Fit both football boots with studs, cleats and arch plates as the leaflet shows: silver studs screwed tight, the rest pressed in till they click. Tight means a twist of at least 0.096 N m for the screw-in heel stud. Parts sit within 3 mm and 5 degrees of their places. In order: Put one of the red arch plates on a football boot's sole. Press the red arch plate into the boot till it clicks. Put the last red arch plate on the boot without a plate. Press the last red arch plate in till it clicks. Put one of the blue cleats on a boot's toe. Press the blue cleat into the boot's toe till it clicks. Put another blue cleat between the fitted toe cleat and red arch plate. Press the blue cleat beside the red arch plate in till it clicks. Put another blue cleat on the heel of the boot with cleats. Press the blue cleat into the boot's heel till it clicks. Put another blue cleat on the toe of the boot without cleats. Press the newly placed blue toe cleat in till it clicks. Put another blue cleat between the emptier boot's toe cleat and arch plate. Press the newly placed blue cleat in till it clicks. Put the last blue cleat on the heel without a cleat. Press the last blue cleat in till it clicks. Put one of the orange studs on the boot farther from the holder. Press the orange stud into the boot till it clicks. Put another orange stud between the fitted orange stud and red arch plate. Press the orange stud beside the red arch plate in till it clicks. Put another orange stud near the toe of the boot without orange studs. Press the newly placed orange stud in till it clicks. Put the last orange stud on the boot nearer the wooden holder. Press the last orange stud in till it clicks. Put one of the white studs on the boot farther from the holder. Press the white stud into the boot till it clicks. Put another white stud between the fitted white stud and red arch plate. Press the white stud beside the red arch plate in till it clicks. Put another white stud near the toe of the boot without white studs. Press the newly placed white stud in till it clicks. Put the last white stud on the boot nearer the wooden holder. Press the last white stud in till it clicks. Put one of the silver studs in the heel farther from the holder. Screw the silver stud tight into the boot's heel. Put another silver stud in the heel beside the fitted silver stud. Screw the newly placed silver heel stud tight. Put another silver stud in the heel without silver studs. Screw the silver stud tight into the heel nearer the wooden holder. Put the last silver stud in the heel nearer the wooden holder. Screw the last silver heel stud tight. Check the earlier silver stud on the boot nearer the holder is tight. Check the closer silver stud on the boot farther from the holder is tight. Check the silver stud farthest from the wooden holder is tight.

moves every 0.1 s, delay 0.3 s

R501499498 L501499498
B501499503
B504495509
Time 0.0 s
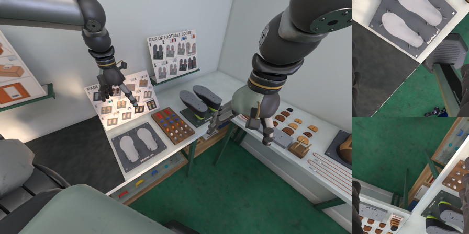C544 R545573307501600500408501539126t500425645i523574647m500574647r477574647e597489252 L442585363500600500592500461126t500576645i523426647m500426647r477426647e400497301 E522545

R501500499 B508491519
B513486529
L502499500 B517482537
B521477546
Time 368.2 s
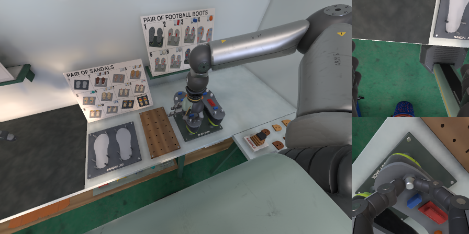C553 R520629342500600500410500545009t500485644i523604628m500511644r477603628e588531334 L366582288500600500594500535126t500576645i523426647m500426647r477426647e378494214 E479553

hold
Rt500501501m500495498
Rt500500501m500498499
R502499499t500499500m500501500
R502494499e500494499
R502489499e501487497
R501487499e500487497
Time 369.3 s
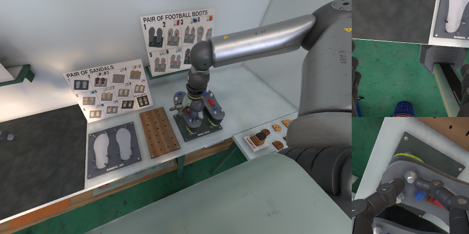C553 R520625342500600500419500559011t500484644i523604628m500512644r477603628e588528333 L366582288500600500594500535126t500576645i523426647m500426647r477426647e378494214 E479553

hold
Rm500502501
Rt500499500
Rt500496501m500504501
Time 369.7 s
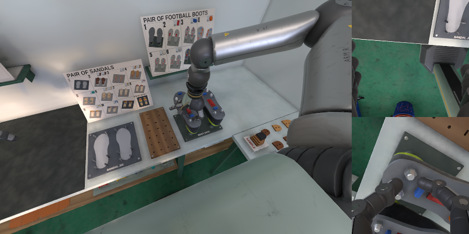C553 R520624342500600500419500559017t500481645i523603629m500517646r477603629e588527333 L366582288500600500594500535126t500576645i523426647m500426647r477426647e378495214 E479553

Rt500483505m500516504
Rt500467505m500536504
Rt500453501m500547500
Rt500457496m500541496
Rt500470495
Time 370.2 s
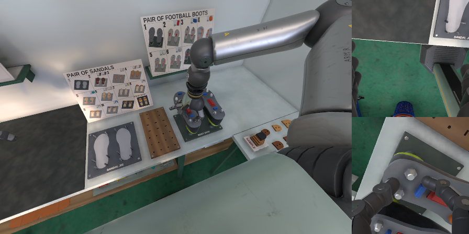C553 R520624342500600500419500559027t500477646i523603629m500522648r477603629e588527333 L366582288500600500594500535126t500576645i523426647m500426647r477426647e378495214 E479553

hold
Rt500492498
hold
R501500500500489501500t500502499m500497500
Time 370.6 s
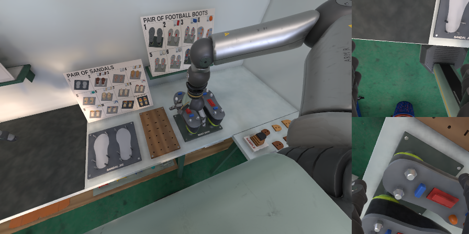C553 R520624342500600500419500559125t500429647i523603629m500572647r477603629e588527333 L366582288500600500594500535126t500576645i523426647m500426647r477426647e378495214 E479553

R501500500500469500500t500507500m500493500
R501499499500456500500t500510499m500490500e497494499
R500499499501453500500t500510499m500490500
R500499499501452500500t500509499m500490499
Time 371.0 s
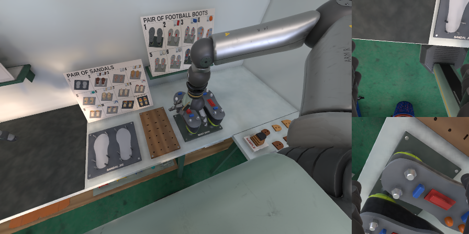C553 R520624342500600500412500547126t500427646i523603629m500571647r477603629e589527333 L366582288500600500594500535126t500576645i523426647m500426647r477426647e378495214 E479553

R501499499500452500500t500508500m500489500e497496500
R501499500500452500500t500507500m500489500
R501500500501452500500t500506500m500489500
R501500499501451500500t500507499m500489497e497495499
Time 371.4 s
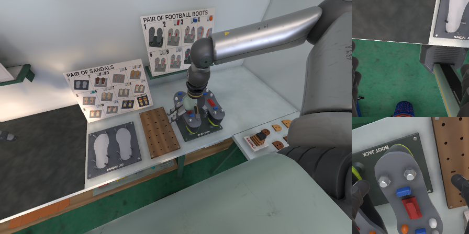C553 R520624342500600500403500477103t500438645i523603629m500558647r477603629e588525332 L366582288500600500594500535126t500576645i523426647m500426647r477426647e378494214 E479553

R501499499500452500500t500507500m500488493
R501499499500451500500t500508500m500489489
R500499499501452500500t500509499m500489487e497494500
R500499499501452500500t500509496m500490490
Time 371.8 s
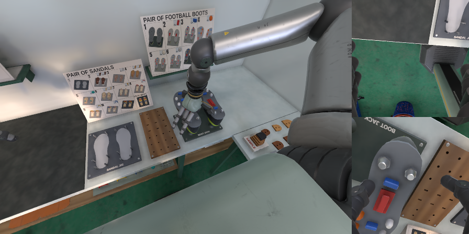C553 R520624342500600500443500418081t500445645i523603629m500544645r477603629e587523332 L366582288500600500594500535126t500576645i523426647m500426647r477426647e378494214 E479553

R501500499500452500500t500509493m500490495
R501500499500452500500t500509490m500491498e497495499
R501499499501452500500t500510487m500494499
R501499499501452500500t500510490m500496500e501506502
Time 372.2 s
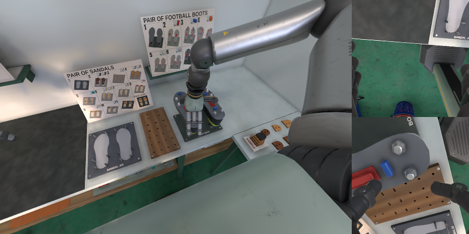C553 R520624342500600500514500401058t500455643i523603629m500530632r477603629e586521331 L366582288500600500594500535126t500576645i523426647m500426647r477426647e378495214 E479553

R501500499500452500500t500509493m500498500
R501503499500458500500t500507497
R501507499501470500500t500506500
R501508499500483500500t500501501m500499500
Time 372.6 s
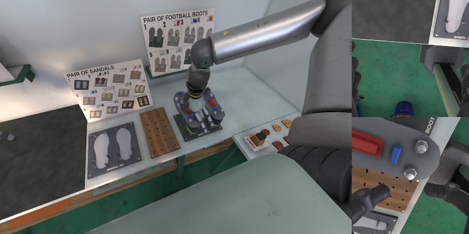C553 R520624342500600500577500436038t500468630i523603629m500523631r477603629e586520331 L367582288500600500594500535126t500576645i523426647m500426647r477426647e378495214 E479553

Rt500504501m500500499
Rm500500499
Rm500501500
Rm500500501
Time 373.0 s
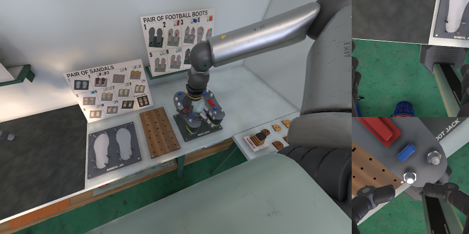C553 R520627342500600499596499470031t500473629i523603629m500522631r477603629e586522332 L366582288500600500594500535126t500576645i523426647m500426647r477426647e378495214 E479553

R500502499
R500507499501501500500
R501511500501502500500
R501512499
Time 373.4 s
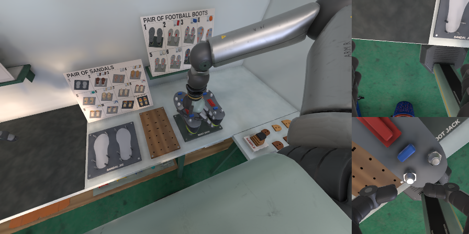C553 R520627342500600499595500470029t500476629i523603629m500522631r477603629e586522332 L366582288500600500594500535126t500576645i523426647m500426647r477426647e378495214 E479553

R501511499e500511504
R501509499e501513504
R501506499e501510503
R501503499e500503501
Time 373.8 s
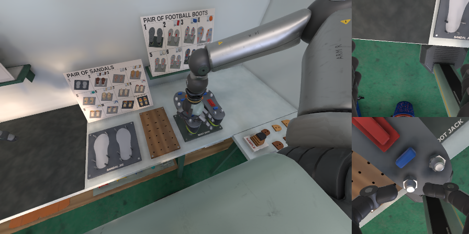C553 R520632342501600500595500469029t500476629i523603629m500522631r477603629e585524333 L366582288500600500594500535126t500576645i523426647m500426647r477426647e378495214 E479553

Re499502501
hold
hold
Rt500503500m500496500
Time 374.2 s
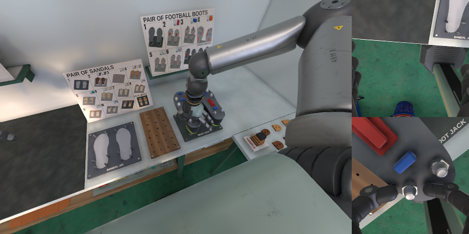C553 R520634342500600500595500469028t500476629i523603629m500522631r477603629e585528334 L366582288500600500594500535126t500576645i523426647m500426647r477426647e378494214 E479553

Rt500505500m500495500
Rm500495500
Rt500504500m500495500
Rt500503500m500495500
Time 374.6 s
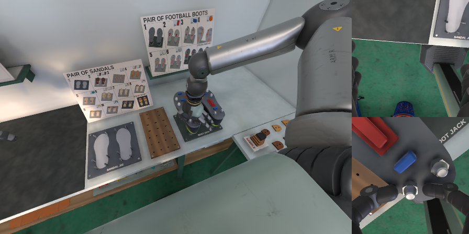C553 R520634342500600500595500469026t500477629i523603629m500521631r477603629e585529334 L366582288500600500594500535126t500576645i523426647m500426647r477426647e378495214 E479553

Rt500503500m500495500
Rt500504499m500497499
Rt500504499m500500499
Rt500502498i500499501m500494497
Rt500507495i500496503m500485491r500495504
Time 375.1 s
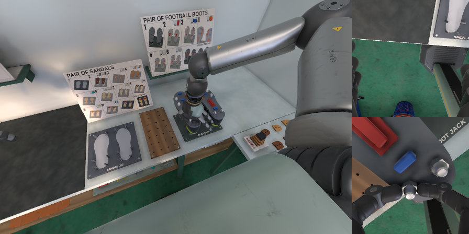C553 R520634342500600500595500469015t500482630i523603629m500514631r477603629e585529334 L366582288500600500594500535126t500576645i523426647m500426647r477426647e378495214 E479553

Rt500512491i500494505m500476484r500494505
Rt500514491i500494505m500476483r500494505
R500498499500504501500t500514491i500494505m500475483r500494505
R500498499500511500500i500494505r500494505
R500499499500515500500i500493505m500476484r500493505
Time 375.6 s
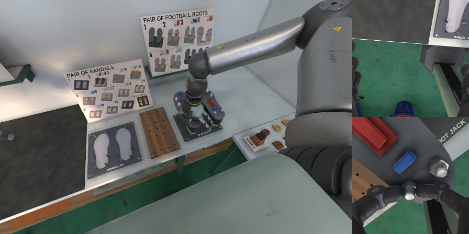C553 R520634342500600500595500469011t500484628i523599632m500513630r477598633e585529334 L366582288500600500594500535126t500576645i523426647m500426647r477426647e378495214 E479553

R500499500500517500500t500513491i500493504m500477484r500493504
R500499500500517500500t500513492i500493504m500478485r500493504
R500499500500517500500t500512493i500493504m500478486r500493504
R500499500500517501500i500493504m500479486r500493504e499500500
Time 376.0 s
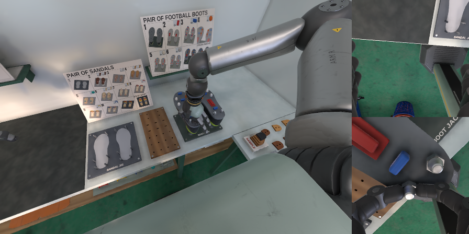C553 R520634342500600500588500453011t500484629i523591638m500513631r477591638e585529334 L366582288500600500594500535126t500576645i523426647m500426647r477426647e378495214 E479553

R500499500500517501500i500493504r500493504
R500499500500517500500i500493503m500480487
R500499500500518500500t500511493
R500499500500518500500
